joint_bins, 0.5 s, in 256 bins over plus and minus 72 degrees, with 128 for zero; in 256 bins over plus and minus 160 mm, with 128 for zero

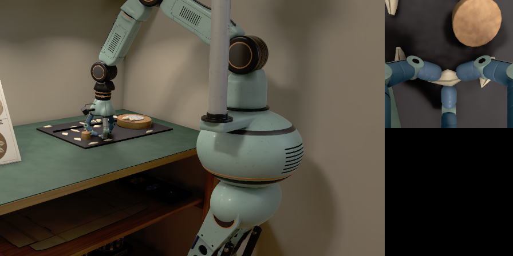R joints -14 53 95 -2 27 41, 500 132 6, 0 0 -100, 91 -41 0, 20, tips 0 -18 131, 16 9 131, -16 9 132. Torso joints 314. Base. Camera -804 1252 518, 60 -76 -25, -77 -63 9

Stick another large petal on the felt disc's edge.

129 124 130 128 130 127 9 128 128 128 128 128 128 128 128 128 128 128 128 128
